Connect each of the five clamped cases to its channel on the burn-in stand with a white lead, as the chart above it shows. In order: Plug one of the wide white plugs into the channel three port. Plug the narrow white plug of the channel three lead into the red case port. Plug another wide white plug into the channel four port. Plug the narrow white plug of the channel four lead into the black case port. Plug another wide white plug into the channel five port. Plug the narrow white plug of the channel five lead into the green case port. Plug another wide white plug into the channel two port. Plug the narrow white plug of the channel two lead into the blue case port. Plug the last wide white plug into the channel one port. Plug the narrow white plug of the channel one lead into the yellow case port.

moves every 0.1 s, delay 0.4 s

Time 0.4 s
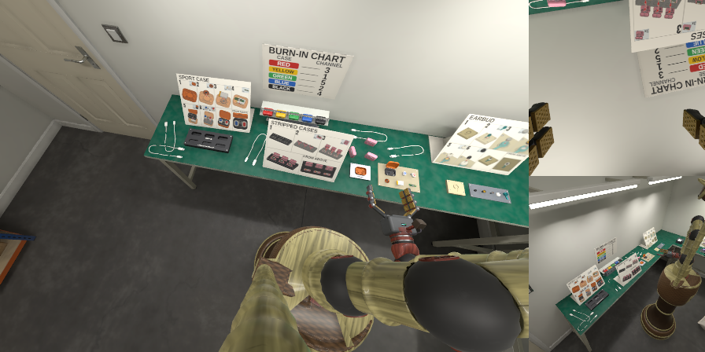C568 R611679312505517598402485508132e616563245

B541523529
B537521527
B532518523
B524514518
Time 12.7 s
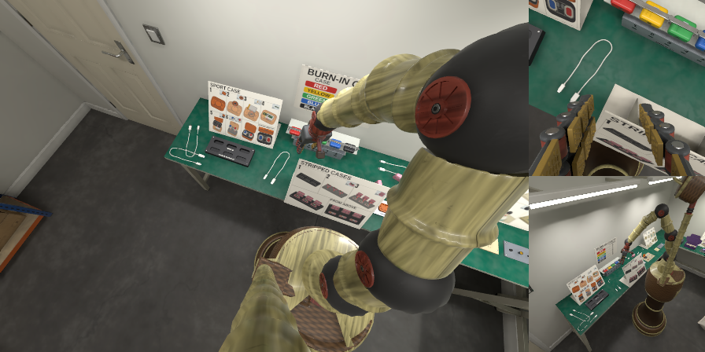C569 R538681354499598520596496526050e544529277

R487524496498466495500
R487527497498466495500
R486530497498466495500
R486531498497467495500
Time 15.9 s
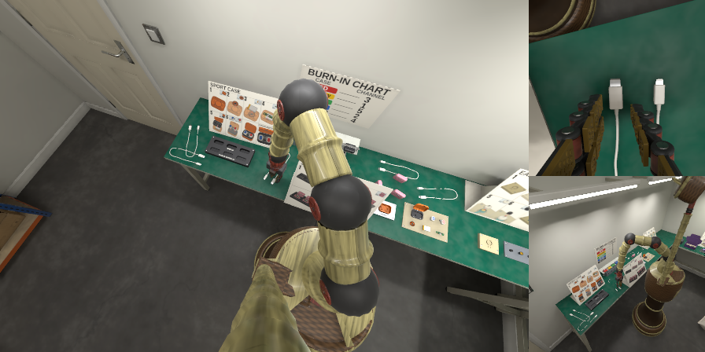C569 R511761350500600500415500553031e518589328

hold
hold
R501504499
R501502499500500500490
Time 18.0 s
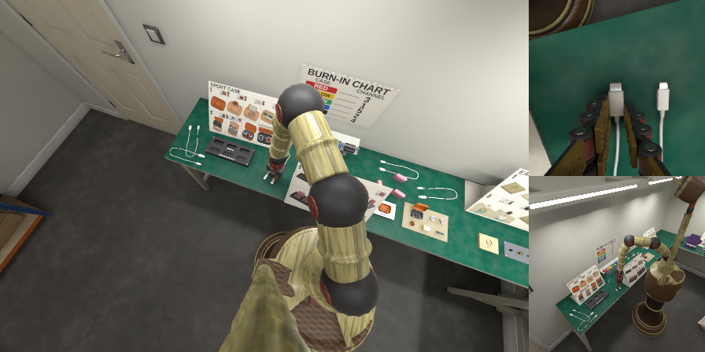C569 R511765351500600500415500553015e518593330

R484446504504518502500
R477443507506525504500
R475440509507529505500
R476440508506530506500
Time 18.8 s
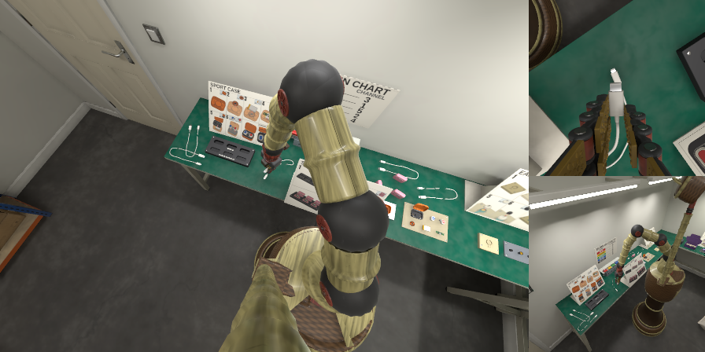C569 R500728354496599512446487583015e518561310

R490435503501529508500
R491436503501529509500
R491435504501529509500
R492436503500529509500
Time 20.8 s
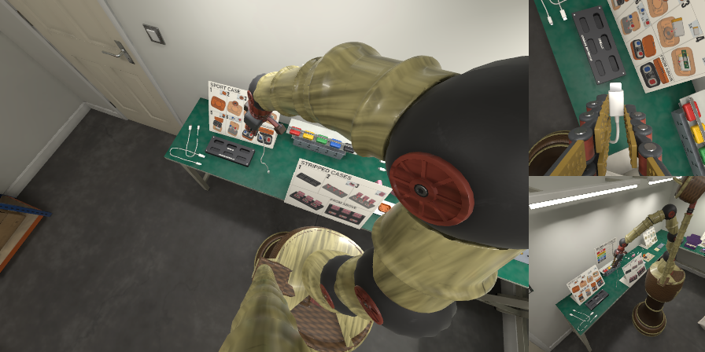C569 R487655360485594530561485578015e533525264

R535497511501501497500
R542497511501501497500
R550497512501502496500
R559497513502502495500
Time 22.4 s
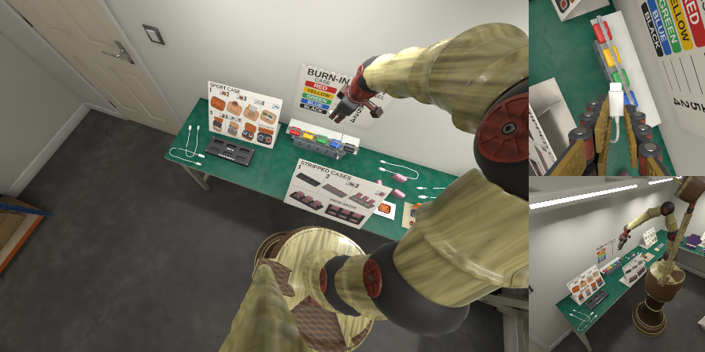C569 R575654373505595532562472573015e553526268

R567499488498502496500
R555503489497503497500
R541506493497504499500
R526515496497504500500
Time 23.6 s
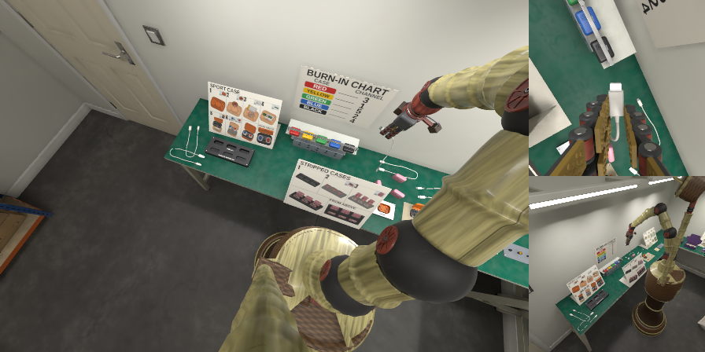C569 R620675368510597520570479568015e575538284

R456547508498519506500
R458543508498525506500
R459540507497529507500
R462535508497532506500
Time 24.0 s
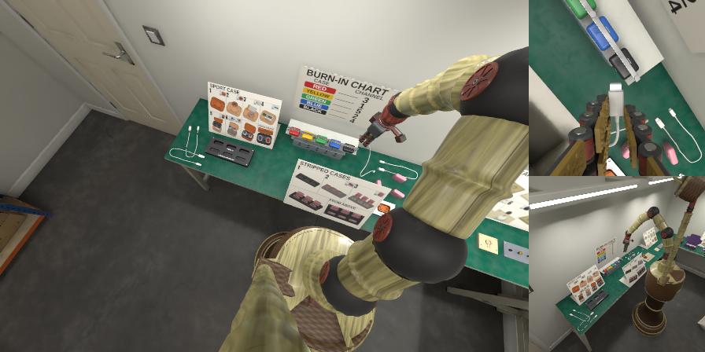C569 R602699371506599513585488551015e574548298

R463534507497534505500
R464534507497535504500
R465538506497533503500
R469546505497527503500
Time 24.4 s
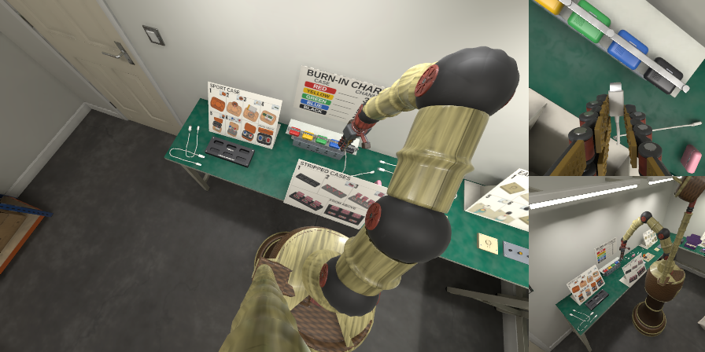C569 R587714374503600507598496519015e569558310

R474555504498519502500
R483555503499510501500
R490549502
R496540501
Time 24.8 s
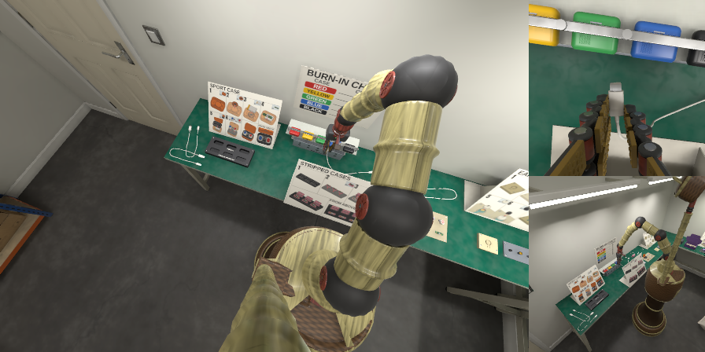C569 R573730377501600501597499474015e564571322

R499533500
R503521504
R504511507
R504503507
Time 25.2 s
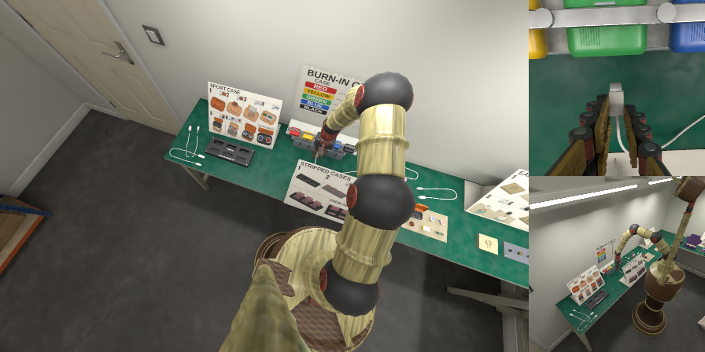C569 R568753378500600499594500466015e562588330

hold
R501498499501500500500
hold
hold
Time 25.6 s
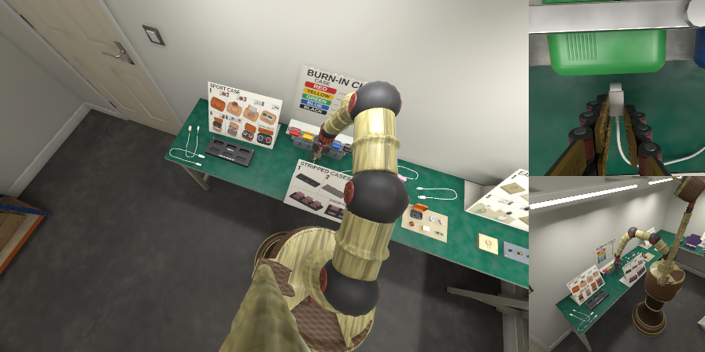C569 R569758381500600499594500466015e562595333

hold
hold
R501498505
R502498510
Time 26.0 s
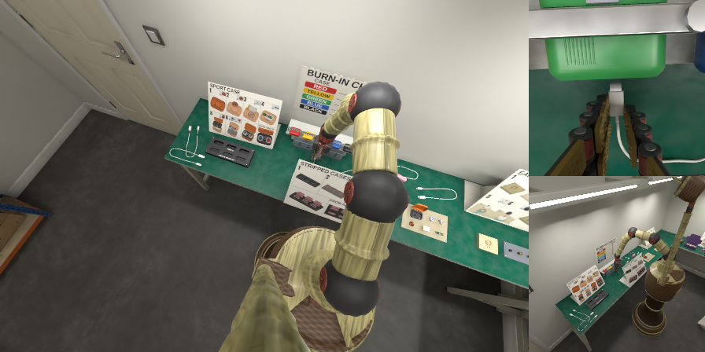C569 R569758381500600500594500466015e562595333

R502498511
R502499506
hold
R501498499
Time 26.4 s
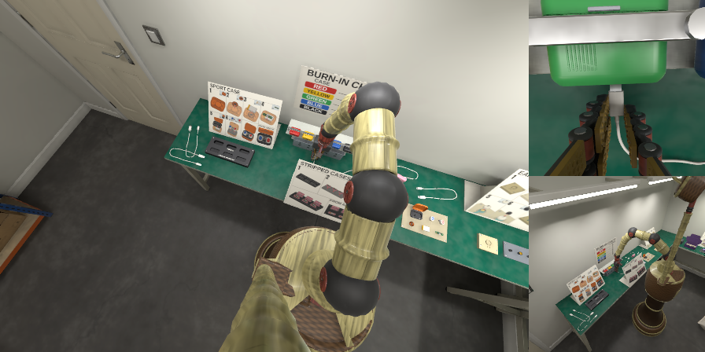C569 R569758383500600500594500466015e562596333

hold
hold
hold
hold
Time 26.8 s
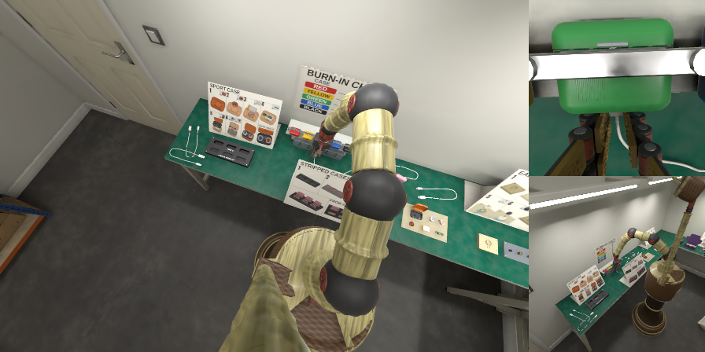C569 R569758385500600500594500466015e563597333

hold
hold
R501499500
R502499502
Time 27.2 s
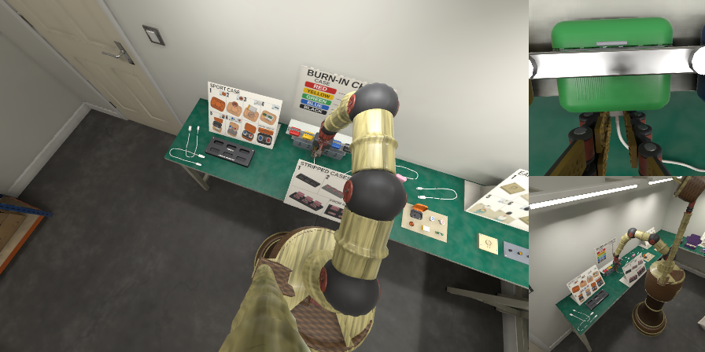C569 R569758385500600500594500466015e563597333

R502499503
R502497504
R502497504
R503497506
R504496507
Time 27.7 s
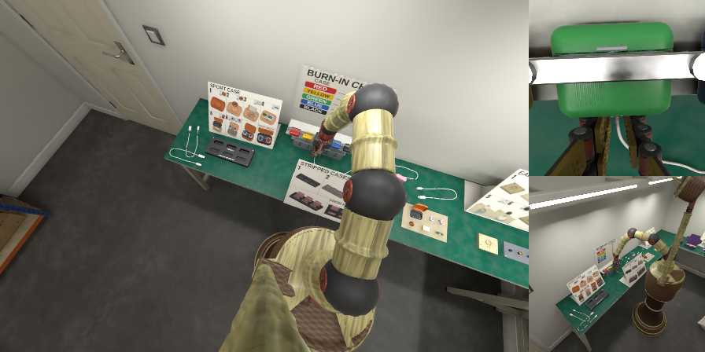C569 R570759386500600500594500466015e563597334

R504496508
R504496509
R505495511
R505495512
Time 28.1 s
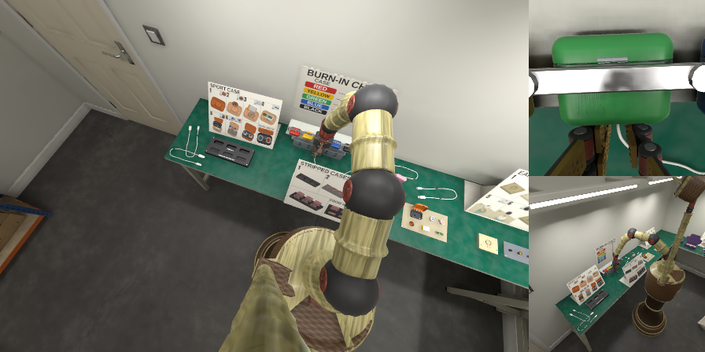C569 R571758387500600499594500466015e563598335

R505495512
hold
R502496505
R501497502
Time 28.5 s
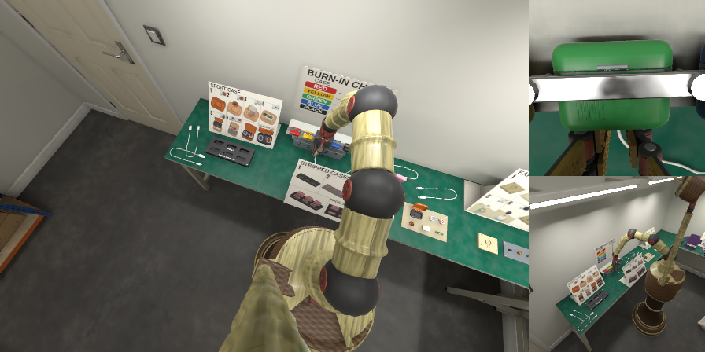C569 R571758388499600498594500466015e564599336

R500498499
R500498497
R500498497
hold
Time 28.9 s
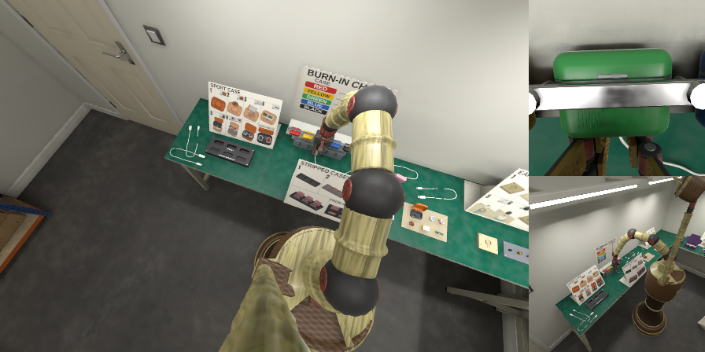C569 R571758389500600499594500466015e564599335

hold
hold
R500498497500500500511
hold
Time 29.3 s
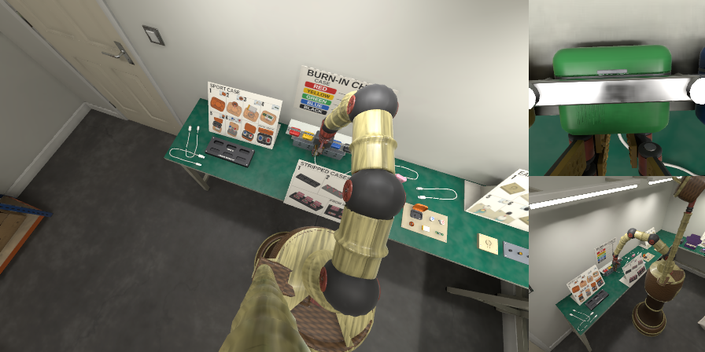C569 R571759388500600500594500466015e563598334

hold
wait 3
R500496499
R500486497500501500500
R503475493501503500500
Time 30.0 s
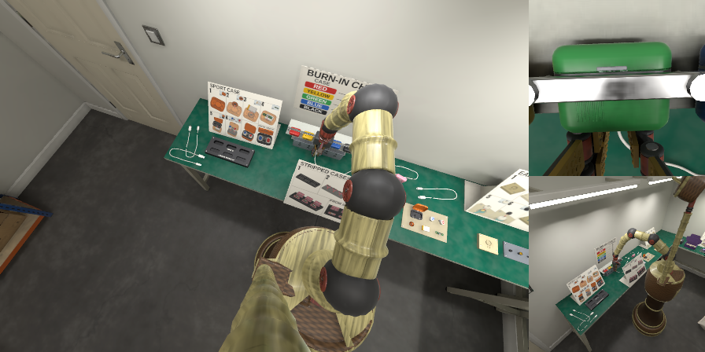C569 R570758387500600500594500466024e563598334

R515472485503510500500
R530477475505518500500
R543481468506526500500
R551482467508531500524
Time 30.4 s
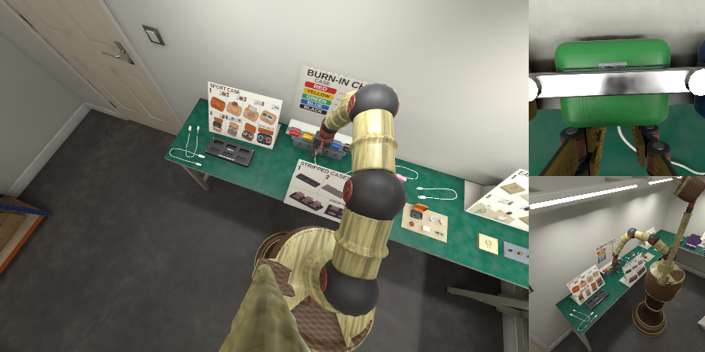C569 R570756386500600500594500465026e563593332

R553483466508533500500
R554484467507533500500
R557486474506533500500
R560490482503533501500
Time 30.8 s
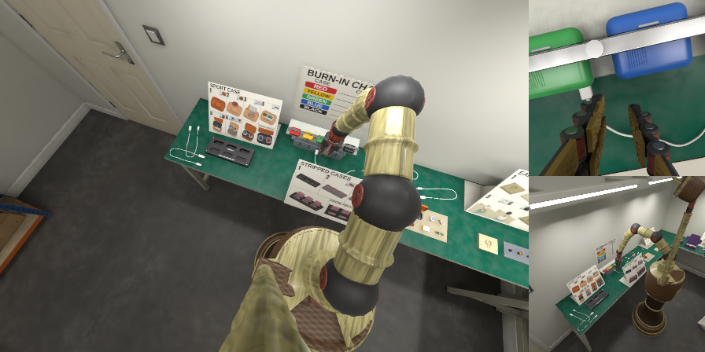C569 R586746376502600509577505436026e573582324

R563493488498533504500
R564496491493532506500
R560501492491529507500
R552507492490526506500
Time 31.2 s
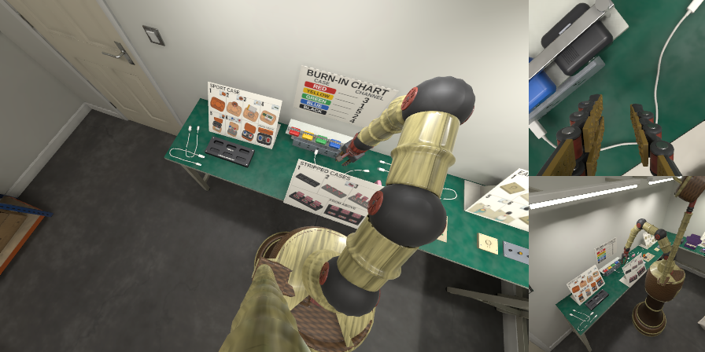C569 R609741366507598516540512409042e586577316

R533514494493517504500
R515518497497508501500
R502513498
R499503499500500499500
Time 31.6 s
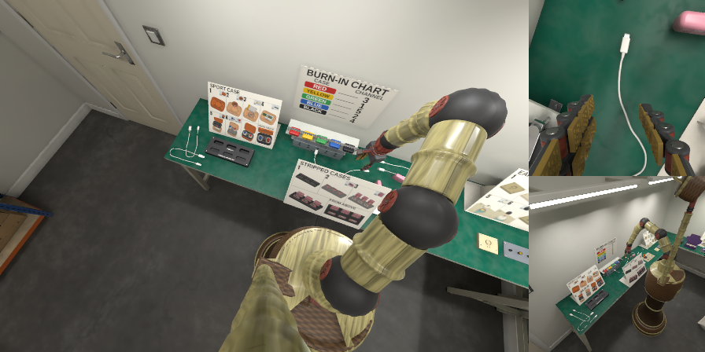C569 R630741363502600505503505400050e600584313

hold
hold
R499499500
hold
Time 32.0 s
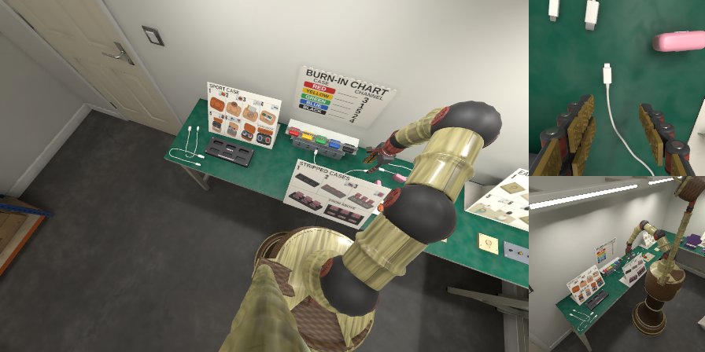C569 R636747362500600500491500400050e603589314

hold
R498498500
hold
R498498500
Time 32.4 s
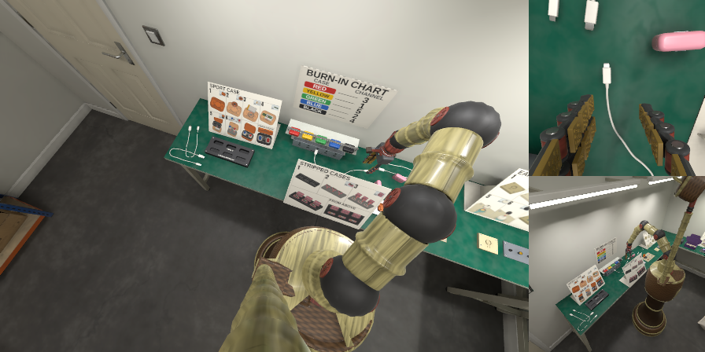C569 R636747362500600500491500400050e604590314

hold
hold
hold
R503511502500501500473
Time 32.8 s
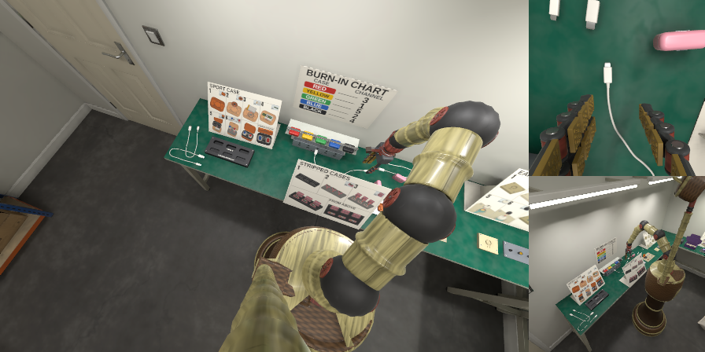C569 R636747363500600500491500400050e603590314

R507523504500502500500
R509532505500503500500
R510530506
R506524503
R502517500501501499500
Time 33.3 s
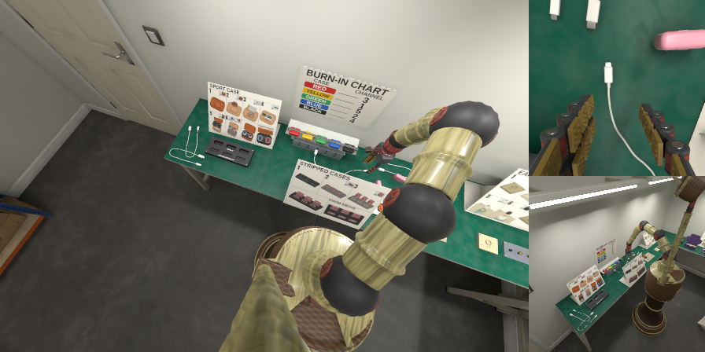C569 R637750364500600500490500400050e605595316

R500513499
R499512499
R499507500
hold
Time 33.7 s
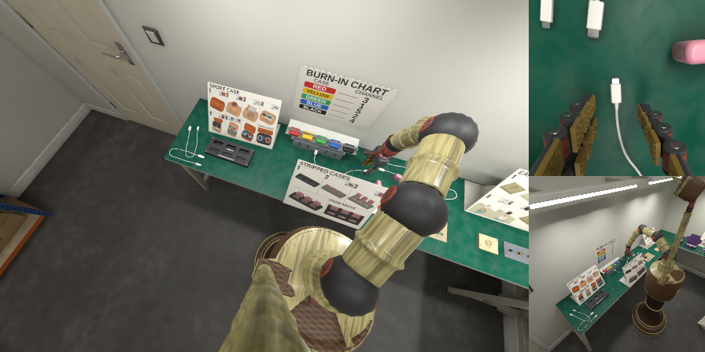C569 R640762365499600500488499401040e607605317

R499501499500500500477
hold
hold
hold
